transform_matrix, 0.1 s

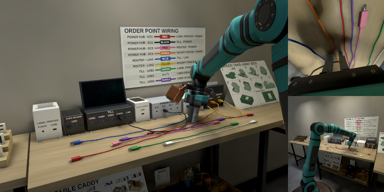R 755 -114 18, -5 25 -97, -98 -20 0, 18. Camera -97 413 330, 93 -32 -19, -34 -94 -5
matrix: 0.194 -0.980 -0.055 0.755 -0.946 -0.201 0.254 -0.114 -0.259 0.003 -0.966 0.018; gripper: 0.018

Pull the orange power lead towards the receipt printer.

matrix: 0.194 -0.980 -0.053 0.755 -0.947 -0.201 0.250 -0.114 -0.255 0.002 -0.967 0.016
